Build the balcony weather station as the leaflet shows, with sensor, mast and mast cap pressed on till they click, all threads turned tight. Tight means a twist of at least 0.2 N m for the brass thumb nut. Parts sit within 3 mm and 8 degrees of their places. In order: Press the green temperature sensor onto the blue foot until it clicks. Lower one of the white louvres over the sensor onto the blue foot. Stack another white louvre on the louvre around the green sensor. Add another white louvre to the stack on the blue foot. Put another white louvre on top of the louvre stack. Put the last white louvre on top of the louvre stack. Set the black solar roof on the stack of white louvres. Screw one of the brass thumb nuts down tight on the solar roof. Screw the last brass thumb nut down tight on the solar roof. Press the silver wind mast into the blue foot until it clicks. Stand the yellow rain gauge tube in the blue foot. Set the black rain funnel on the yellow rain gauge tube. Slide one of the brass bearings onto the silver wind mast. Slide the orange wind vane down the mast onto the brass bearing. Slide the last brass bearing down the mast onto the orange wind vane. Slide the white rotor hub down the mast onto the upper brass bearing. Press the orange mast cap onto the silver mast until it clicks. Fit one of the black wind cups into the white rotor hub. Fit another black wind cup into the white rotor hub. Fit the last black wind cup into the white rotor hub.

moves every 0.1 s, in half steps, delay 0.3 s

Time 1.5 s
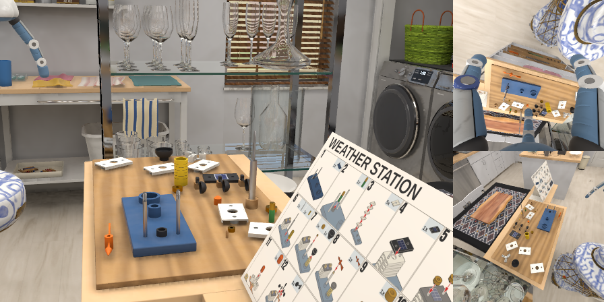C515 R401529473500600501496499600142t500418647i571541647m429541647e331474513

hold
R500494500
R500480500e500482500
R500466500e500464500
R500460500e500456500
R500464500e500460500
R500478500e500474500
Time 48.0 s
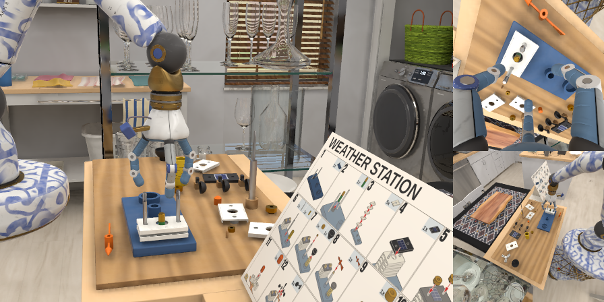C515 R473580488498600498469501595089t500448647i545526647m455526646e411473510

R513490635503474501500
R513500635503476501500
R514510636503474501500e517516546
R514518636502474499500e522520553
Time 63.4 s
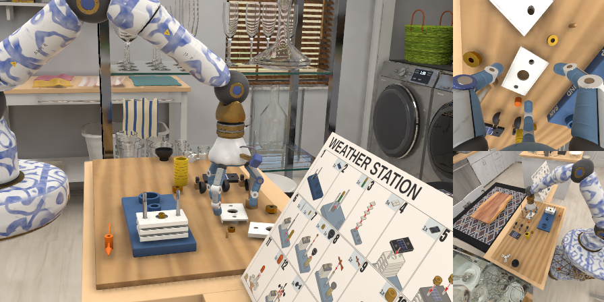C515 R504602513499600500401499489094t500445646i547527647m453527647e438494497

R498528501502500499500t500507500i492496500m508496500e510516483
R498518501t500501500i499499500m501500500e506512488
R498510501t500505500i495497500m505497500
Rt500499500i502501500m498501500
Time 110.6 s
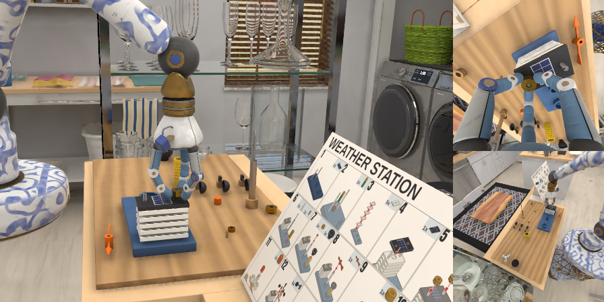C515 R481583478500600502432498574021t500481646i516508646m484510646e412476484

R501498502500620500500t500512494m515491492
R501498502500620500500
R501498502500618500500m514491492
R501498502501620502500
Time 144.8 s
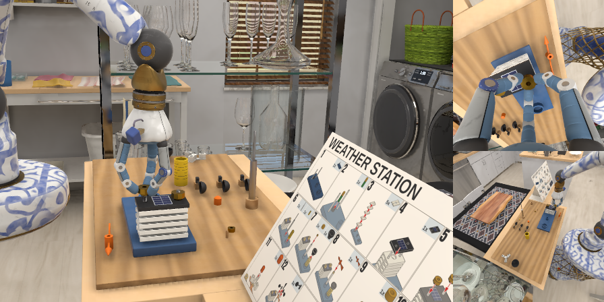C515 R465580474494600499420496560020t500481647i515509646m485509646e402471486

R500502500m510494495
R500506500
R500510500
R500512500
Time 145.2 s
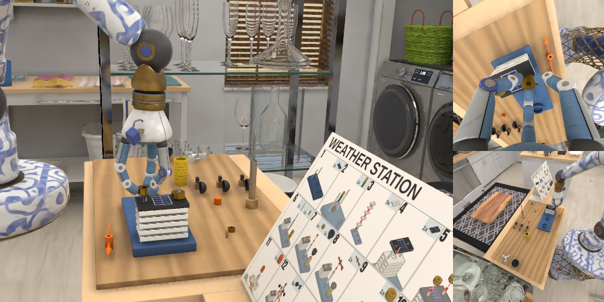C515 R465580474494600499420496560021t500481647i516509646m484509646e402471486

R500510500
hold
Rt500511495i488491494m511493494
Rt500513494i487491493m513492493
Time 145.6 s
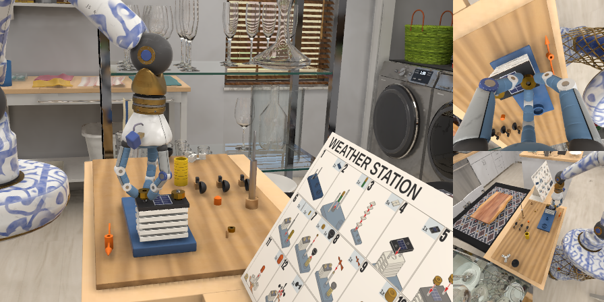C515 R465582474494600499420496560021t500481647i516509646m484509646e403472486

Rt500514493i485490491m515491492
R501502497500508500500
R499502498497550499500i485489492
R499502498496596498500t500513494
R499502498495616496500
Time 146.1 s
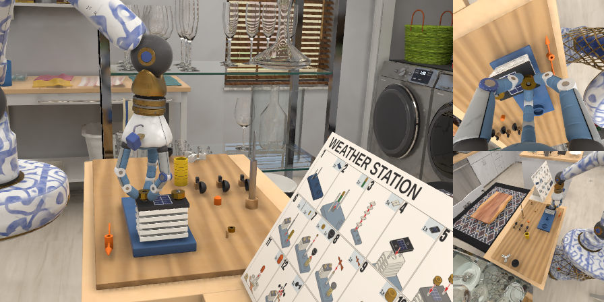C515 R465583474494600499420496560020t500482646i516509646m485509646e404472486

R499502498494620495500
R499502498493622497500
R497502499495622496500
R497502499495620496500
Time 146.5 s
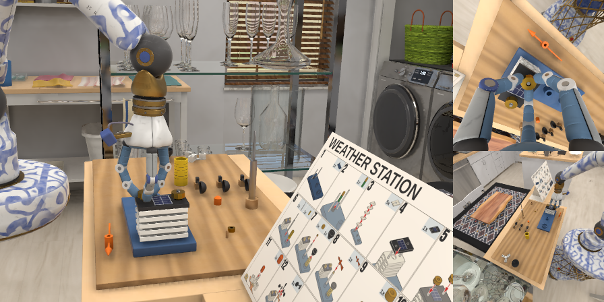C515 R465583474495600499476499597020t500482646i516509646m485509646e404472488

R497502499496620498500
R498502501496620498500
R498502501496620498500
R498502501496622498500
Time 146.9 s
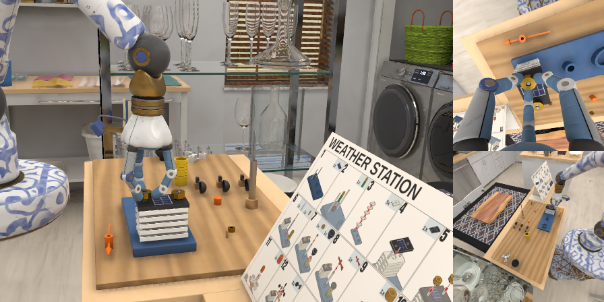C515 R466583474496600499562503579020t500482646i516509646m485509646e405471492

R498502501496620498500
R498502501496620498500i485491492m514491492
R499502503496620498500
R499502503497622499500
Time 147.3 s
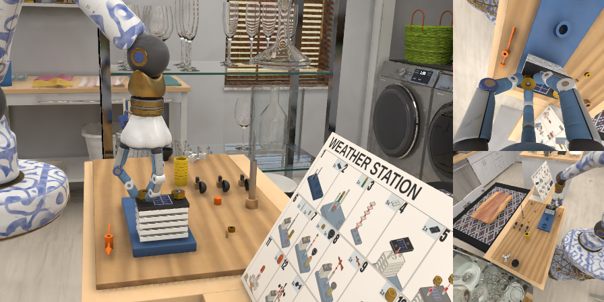C515 R465583474496600500600504501020t500482646i516509646m485509646e406471495

R499502503497622499500
R499502503497620499500
R499502503497622499500
R499502503499622498500i487490493e501500509
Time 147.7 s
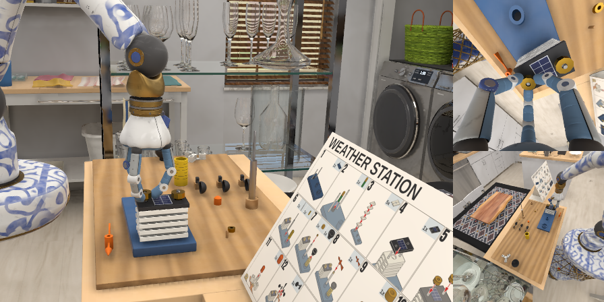C515 R465583474497600501563502423020t500482646i515509646m484509646e407471498

R499502503499620498500
R499502503497622499500
R501502504497620499500
R501502502500622500500
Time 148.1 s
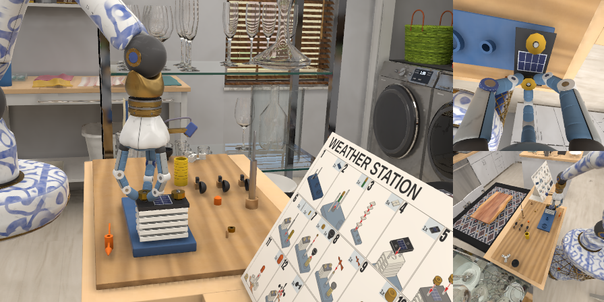C515 R465583474498600501479501402020t500482646i515510646m484509646e407471501

R501502502500622500500
R501502502500620500500
R499502503500614500500
R499502503500572500500
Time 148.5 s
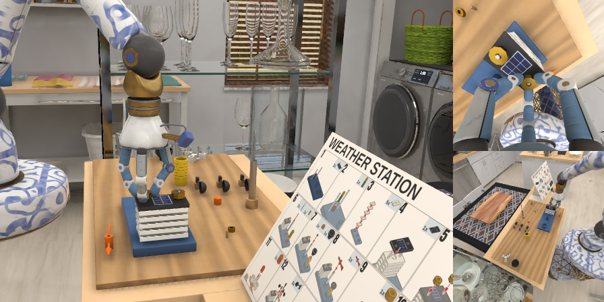C515 R465583474499600501411499455020t500482646i516509646m484509646e408471504

hold
hold
hold
R500502500500498500500t500507497i492495496m507495496
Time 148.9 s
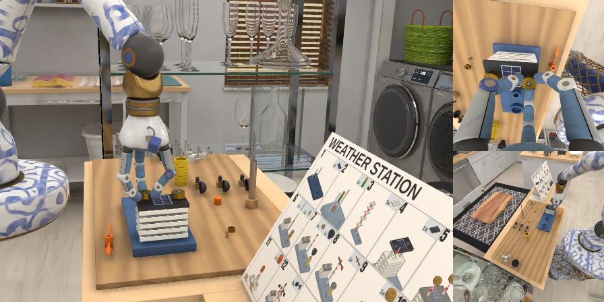C515 R465583474499600501402499518020t500482646i516509646m485509646e409472508

R500502500500490500500t500499500i499500500m501500500
R501502502502472499500i501500500m499500500
R501502502502450499500t500499500i501500500m499501500
R500502500500420500500t500498500i502500500m498501500
R500500500500396500500t500497500i502500500m498502500
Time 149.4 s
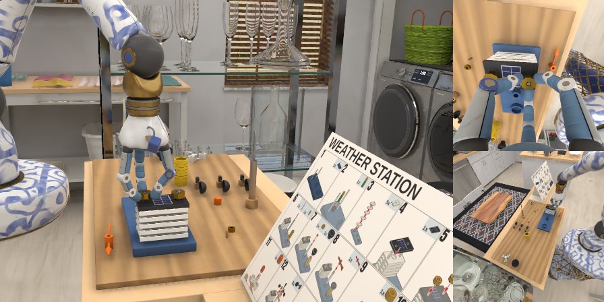C515 R465583474499600501401499515022t500481646i517509646m484509646e409472508

R502498499502386499500t500496500i503500500m497502500
R501498497502386499500
R499500498500386500500m498501500
R500500500500386500500i501501500m498501500
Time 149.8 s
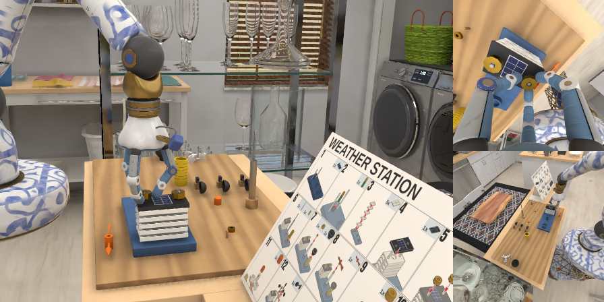C515 R465583474499600501408500461027t500479647i519511647m483510646e409471505

R500498500502386499500
R500498500502386499500
R500500500502386499500
R500500500502386499500
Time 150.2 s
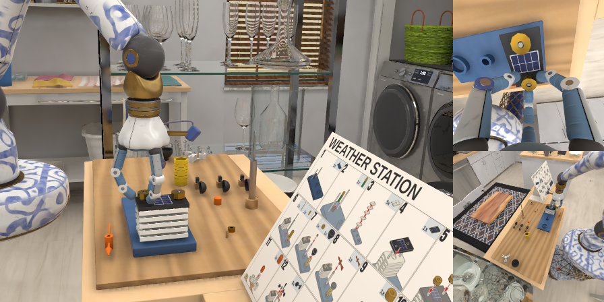C515 R465583474499600501469501405032t500476647i521512647m480512646e407471502

R502500499502386499500
R499500498500386500500m499500501
R499500498500386500500e492500481
R500500500500386500500
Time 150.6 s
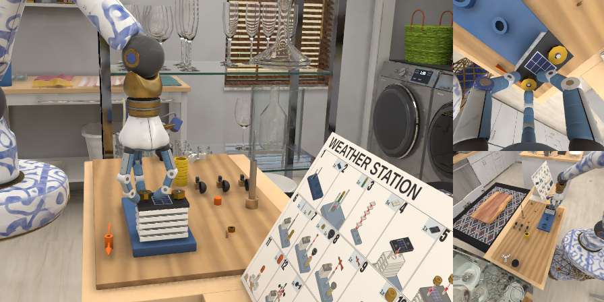C515 R465583474499600502552502415033t500476647i522512647m479513646e406470499

R502500499502386499500
R500500500502386499500
R499500498500388500500
R499498498500384500500
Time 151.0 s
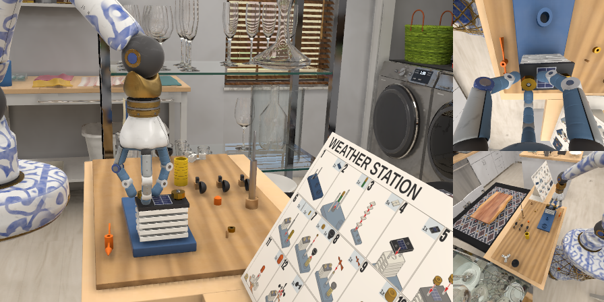C515 R465583474499600501599501483034t500476647i522512647m478513647e405470495

R500500500500386500500
R500500500500384500500
R500500500500386500500
R500500500502386499500
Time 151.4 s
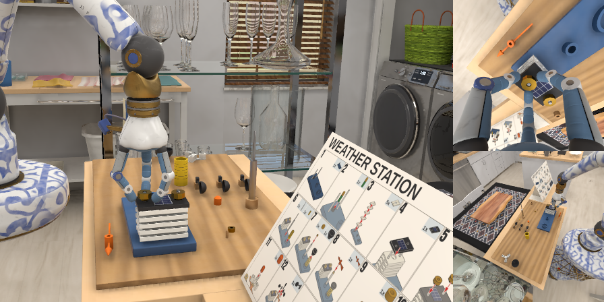C515 R465583474499600502577500564034t500476647i522512647m478513647e404470493

R500500500502386499500
R499500498500386500500t500503500i497499500m503498500e492502478
R500500500500388500500t500505500i495498500m505497500
R502498499500394500500t500505500i495497500m505497500
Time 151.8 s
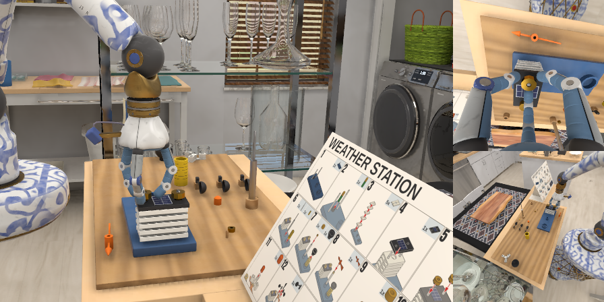C515 R465583474499600502502498600034t500476647i522512647m478513647e403471490

R500498500500432500500t500505500i495497500m506497500
Rt500505500i495497500m502499499
Rt500501500i498499499m503499499
Rt500505497i493495496m509496496
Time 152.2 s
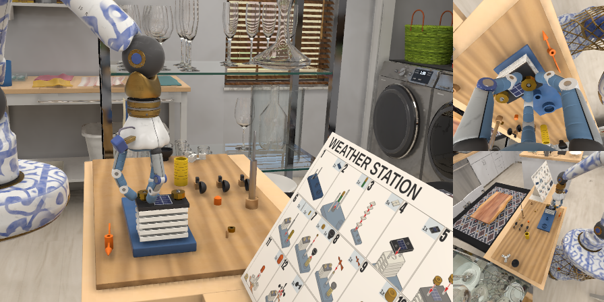C515 R465583474499600502427498568026t500480647i518511647m481511647e402471486

R500502500500508500500t500509495i488492493m515492493
R500500500500550500500
R500500500500594500500m513493493
R500500500500616500500t500509496i487494494m513492493
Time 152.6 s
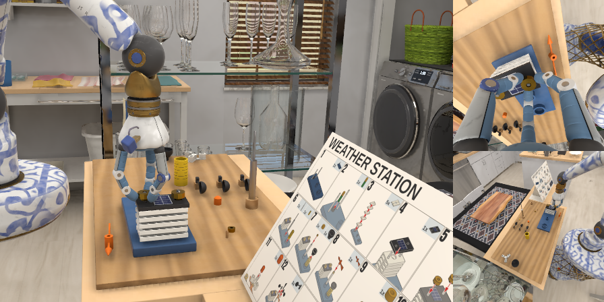C515 R465583474499600501420498560023t500482647i516510647m482510647e401471485

R500498500500620500500t500510495i485493492m514490492
R502498499500620500500t500512494i483492491m515489491
R502498499498618501500m516489490
R502498499498620501500
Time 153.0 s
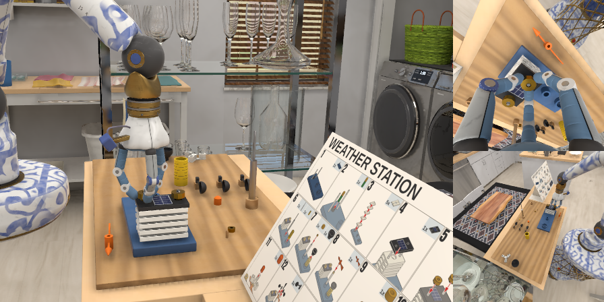C515 R465583474499600502466498594021t500482646i517509647m484510647e402471488

R502498499500622500500
R502498499500620500500
R502498499498618501500
R502498499498620501500
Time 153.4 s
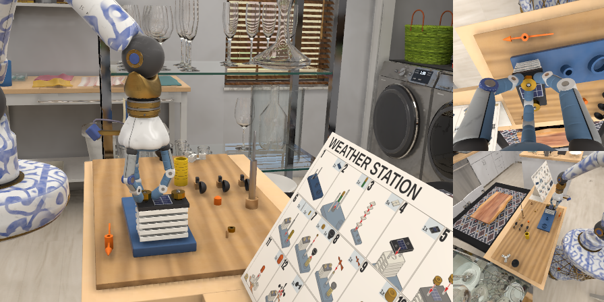C515 R465583474499600502552499585020t500483646i516509647m484510646e403471491

R499498498500620500500i482492490m515489491
R499498498500620500500
R500498500498618501500
R500498500498620501500
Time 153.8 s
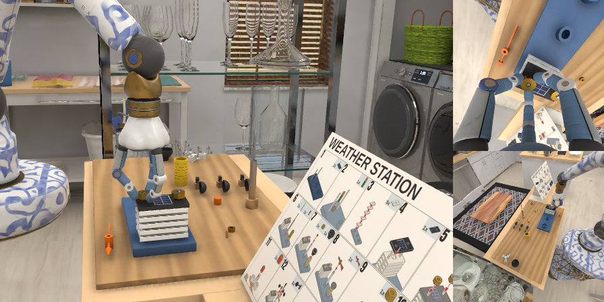C515 R465583474499600502599501512020t500482646i517509647m485509646e405471494

R499498498500618500500
R499498498500618500500
R499498498498620501500
R500498500498620501500
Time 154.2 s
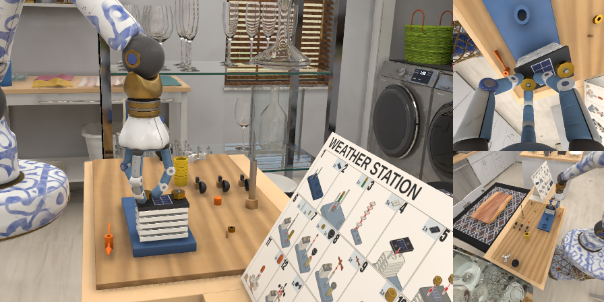C515 R465583474499600501571502429020t500482646i516509646m484509646e406471498

R498498501500620500500t500513494i483493491m515489491
R498498501500618500500
R498498501499618503500
R498498501499618503500
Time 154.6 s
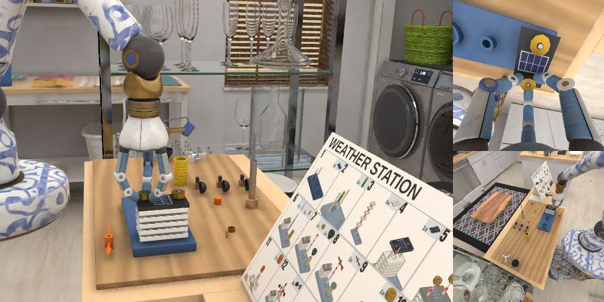C515 R465583474499600501489501401020t500482646i516509646m484509646e407471501

R498498501500620500500
R498498501500618500500
R499498503499610503500
R501498502499570503500
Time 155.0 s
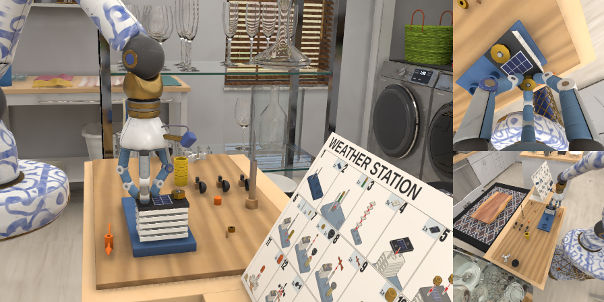C515 R465583473499600502416500446020t500482646i516509646m484509647e409471504

R501498502500526500500
hold
hold
R501498502500494500500t500510496i487494494m511491494
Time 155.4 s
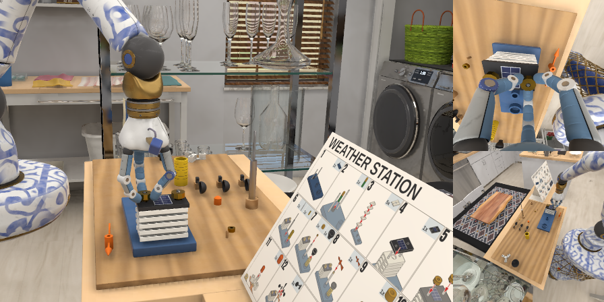C515 R465583473499600502402499517020t500482646i516509646m484509647e410472508

R501498502500488500500t500503498i496498498m504497498
R499498503500470500500t500499500i501500500m500501500
R499498503500448500500t500499500i501500500m499501500
R500498500500420500500t500498500i501500500m499501500
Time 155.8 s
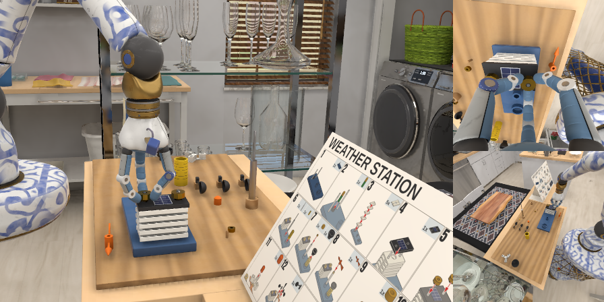C515 R465583473499600502402499518021t500482646i516509646m484509647e410472508

R500500500500398500500t500498500i501501500m498501500
R500500500502388499500t500496500i504502500m496503500e490496475
R499500498502386499500
R499500498501386497500
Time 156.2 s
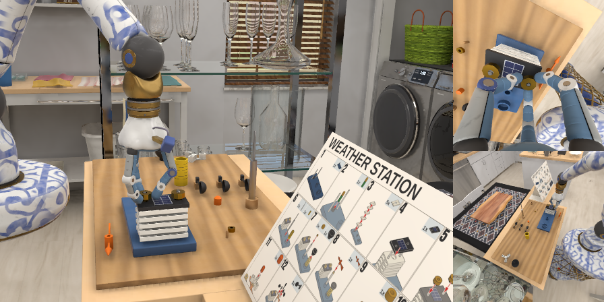C515 R465583474499600501402499481025t500480646i518510647m482509647e409472506

R500500500501386497500t500499500
R500498500500386500500
R500498500500386500500
R500500500502386499500
